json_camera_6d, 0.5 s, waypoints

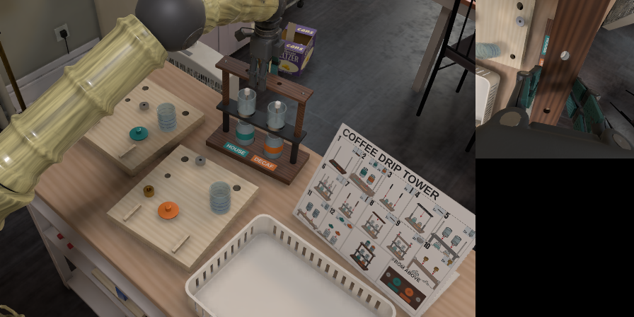R 72 -229 1446, -1 66 75, 54 -63 57, 54. Base. Camera 2089, 2 -67 -75
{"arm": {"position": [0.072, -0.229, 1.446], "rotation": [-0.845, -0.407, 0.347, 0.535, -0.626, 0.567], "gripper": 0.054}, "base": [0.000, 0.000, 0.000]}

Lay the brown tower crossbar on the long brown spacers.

{"arm": {"position": [0.072, -0.222, 1.454], "rotation": [-0.845, -0.407, 0.347, 0.535, -0.627, 0.566], "gripper": 0.040}, "base": [0.000, 0.000, 0.000]}
